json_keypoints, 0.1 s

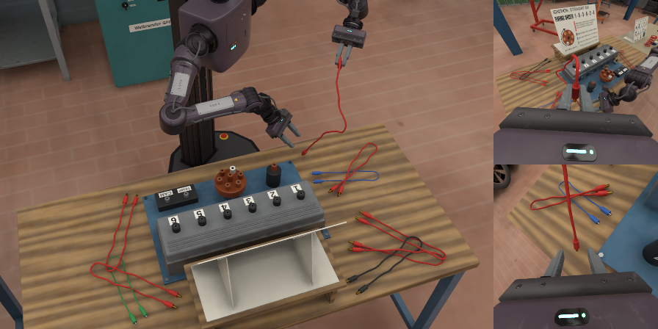R 504 -180 82, 65 19 -74, 4 -98 -21, 46. L 597 -68 425, 14 -85 -51, -99 -16 -1, 14. Base. Camera 1078 -1504 1590, -33 56 -76, 85 52 1
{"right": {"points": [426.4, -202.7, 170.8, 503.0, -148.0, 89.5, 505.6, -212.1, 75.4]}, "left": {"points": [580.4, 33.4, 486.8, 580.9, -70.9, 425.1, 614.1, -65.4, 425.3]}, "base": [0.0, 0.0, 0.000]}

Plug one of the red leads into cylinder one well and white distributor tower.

{"right": {"points": [431.1, -201.5, 165.5, 507.4, -146.4, 84.2, 510.4, -210.5, 70.0]}, "left": {"points": [580.6, 33.6, 486.6, 587.8, -69.7, 425.1, 607.6, -66.4, 425.2]}, "base": [0.0, 0.2, 0.001]}
